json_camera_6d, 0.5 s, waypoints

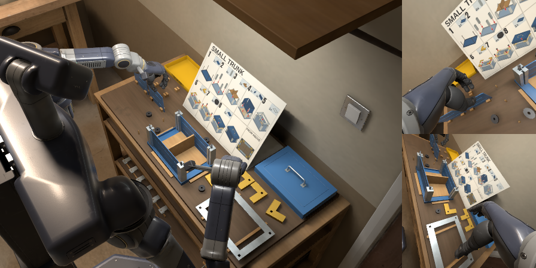R 75 145 1200, 0 65 76, 24 -74 63, 96, tips 15 -12 123, 21 106 124, 4 106 125, -13 107 122, -28 104 102. L -169 -187 1573, 4 63 78, -80 49 -35, 18, tips 15 -31 125, 24 -63 125, 7 -63 125, -10 -40 66, -21 -39 59. Base. Camera 1222, 0 -65 -76
{"right": {"position": [0.075, 0.145, 1.200], "rotation": [-0.971, -0.181, 0.157, 0.240, -0.736, 0.633], "gripper": 0.096, "thumb": [0.015, -0.012, 0.123], "index": [0.021, 0.106, 0.124], "middle": [0.004, 0.106, 0.125], "ring": [-0.013, 0.107, 0.122], "little": [-0.028, 0.104, 0.102]}, "left": {"position": [-0.169, -0.187, 1.573], "rotation": [0.599, 0.606, -0.523, -0.800, 0.486, -0.352], "gripper": 0.018, "thumb": [0.015, -0.031, 0.125], "index": [0.024, -0.063, 0.125], "middle": [0.007, -0.063, 0.125], "ring": [-0.010, -0.040, 0.066], "little": [-0.021, -0.039, 0.059]}, "base": [0.000, 0.000, 0.000]}

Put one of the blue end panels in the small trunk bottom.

{"right": {"position": [0.075, 0.145, 1.200], "rotation": [-0.971, -0.181, 0.157, 0.240, -0.736, 0.633], "gripper": 0.096, "thumb": [0.015, -0.012, 0.123], "index": [0.021, 0.106, 0.124], "middle": [0.004, 0.106, 0.125], "ring": [-0.013, 0.107, 0.122], "little": [-0.028, 0.104, 0.102]}, "left": {"position": [-0.191, -0.203, 1.600], "rotation": [0.585, 0.614, -0.530, -0.810, 0.475, -0.344], "gripper": 0.018, "thumb": [0.015, -0.031, 0.125], "index": [0.024, -0.063, 0.125], "middle": [0.007, -0.063, 0.125], "ring": [-0.010, -0.040, 0.066], "little": [-0.021, -0.039, 0.059]}, "base": [0.000, 0.000, 0.000]}
